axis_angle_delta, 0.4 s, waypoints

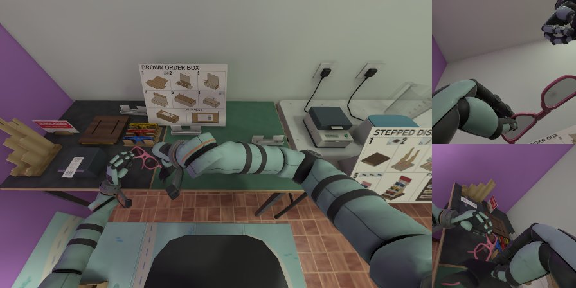R 365 154 951, 10 26 -96, 57 78 26, 0, tips 11 31 105, 18 40 105, 4 40 105. L 436 307 874, 83 -56 2, -5 -11 -99, 0, tips 14 -34 104, 18 -44 106, 4 -45 105. Base. Head 0 45. Camera 150 -1 1340, 59 0 -81, 0 -100 0

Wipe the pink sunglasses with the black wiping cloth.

right position: -0.2 -0.2 0.0; rotation: -0.86 0.50 0.10 0.6; thumb: 0.3 1.2 -0.4; index: -0.1 -0.8 -0.3; middle: 0.0 -0.3 -0.1
left position: 0.0 0.1 0.0; rotation: -0.62 0.51 0.59 0.1; gripper: 0.1; thumb: 0.5 -2.7 -1.4; index: -0.2 1.9 -1.0; middle: 0.0 0.9 -0.5
base: 0.0 0.0 0.0
